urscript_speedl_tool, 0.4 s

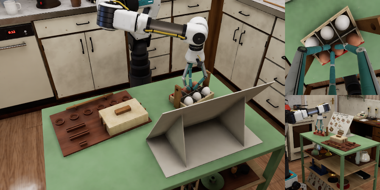R 213 671 943, 0 100 0, -90 0 44, 14, tips 0 -14 200, 12 7 200, -12 7 200. Base. Camera 737, -2 60 80, 100 3 0

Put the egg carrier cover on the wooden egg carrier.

speedl(in_tool([0.001, 0.003, -0.037, 0.00, 0.00, 0.00]), a=5)
rq_move(209)
set_thumb([0.000, -0.026, 0.002])
set_index([0.022, 0.012, 0.000])
set_middle([-0.023, 0.011, 0.001])
set_base([0.000, 0.000, 0.000])
